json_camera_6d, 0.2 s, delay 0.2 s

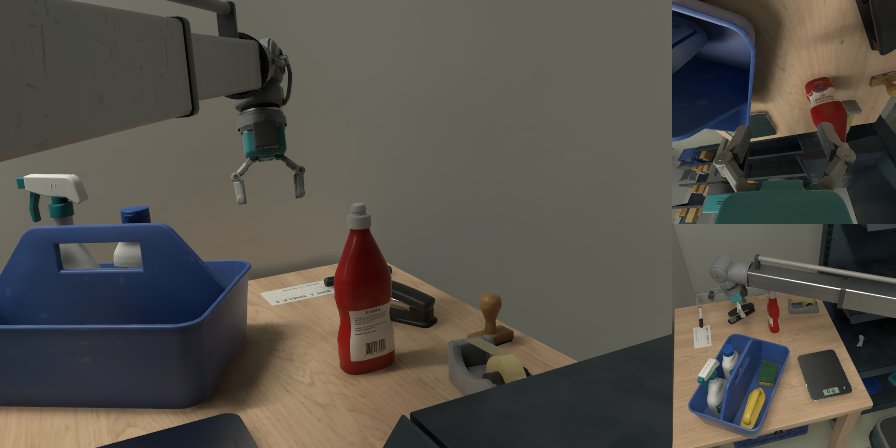R -91 -32 923, 13 99 -5, 98 -12 17, 70. Camera 400, -7 -97 -24
{"arm": {"position": [-0.091, -0.032, 0.923], "rotation": [-0.163, 0.069, 0.984, 0.979, -0.116, 0.170], "gripper": 0.070}}

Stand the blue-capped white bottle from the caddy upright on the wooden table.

{"arm": {"position": [-0.180, -0.031, 0.969], "rotation": [-0.036, -0.077, 0.996, 0.997, -0.076, 0.030], "gripper": 0.070}}
